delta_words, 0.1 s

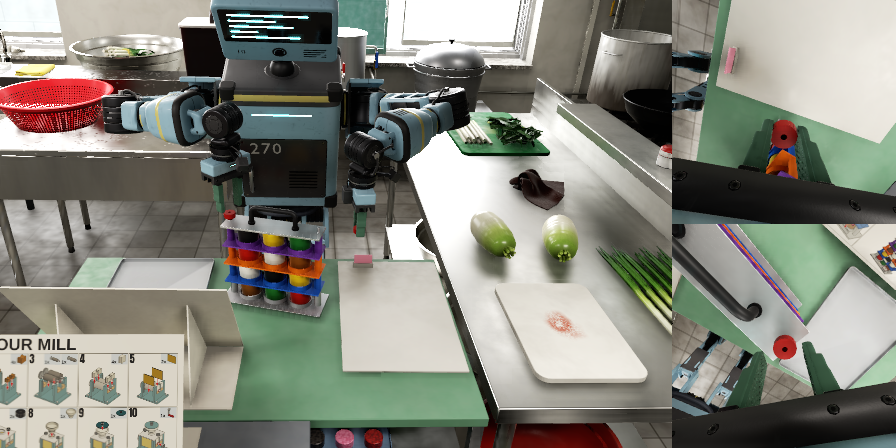R -240 620 1240, 1 100 0, -66 1 -75, 42. L 76 683 1245, -1 100 1, 15 1 -99, 26. Base. Camera 1733, 1 47 88, 100 -3 0

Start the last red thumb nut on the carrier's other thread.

R down 1 tipaway 0 L left 29 up 33 near 24 ccw 3 close 26 B500500500
